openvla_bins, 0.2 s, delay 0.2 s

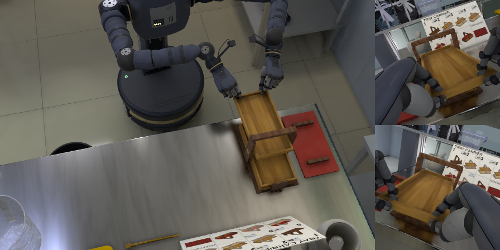R 207 -118 1704, 51 64 58, 24 55 -80, 0, tips 16 40 123, 16 57 126, 6 45 63, -10 43 56, -22 42 51. L 300 -140 1715, -31 83 47, -23 -55 81, 0, tips 16 -39 123, 16 -56 125, 6 -45 63, -10 -43 56, -22 -42 51. Base. Camera 2396, 1 -49 -87

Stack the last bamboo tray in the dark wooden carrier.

135 152 122 128 128 128 0 128 128 128 128 128 128 128 128 128 128 128 128 128 128 128 135 151 121 128 128 128 0 128 128 128 128 128 128 128 128 128 128 128 128 128 128 128 128 128 128
